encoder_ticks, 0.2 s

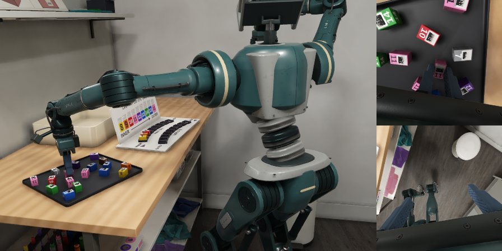R joints -21 137 33 98 -47 88 -150, 416 -296 1136, 0 0 -100, 0 -100 0, 110. L joints 74 106 -93 85 97 -72 67, 248 656 849, 1 -1 -100, 100 -1 1, 19. Torso joints 354. Base. Camera -886 775 1314, 85 -43 -29, -46 -89 -4
1813,3606,2428,3167,1516,3044,339,110,2889,3249,992,3012,3148,1227,2812,19,354,0,0,2048

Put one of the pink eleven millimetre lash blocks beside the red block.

1814,3606,2427,3167,1516,3044,339,110,2891,3253,1005,3016,3146,1213,2813,15,355,0,0,2048
